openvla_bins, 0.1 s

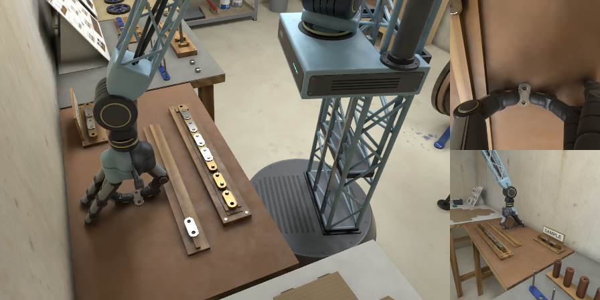R -215 117 865, -2 75 67, -92 24 -30, 15, tips 0 -21 157, 30 115 165, 0 17 159, -30 117 164. Camera 672, -1 -74 -67

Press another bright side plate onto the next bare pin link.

128 127 127 128 128 128 21 128 128 128 128 128 128 128 128 128 128 128 128
